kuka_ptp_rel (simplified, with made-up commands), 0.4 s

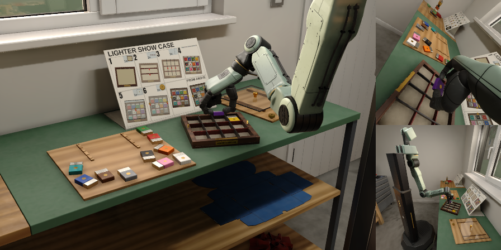R joints 72 11 103 39 -103 -77, 340 -393 84, 5 -11 -99, 96 27 2, 18, tips 22 30 129, 24 81 130, 8 54 76, -14 51 68. Torso joints 684. Base. Camera 339 965 629, 7 -91 -40, -100 -8 1

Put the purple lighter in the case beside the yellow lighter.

PTP_REL {A1 9.30, A2 3.46, A3 -8.02, A4 1.17, A5 -3.60, A6 -7.70}
GRIP(2.8)
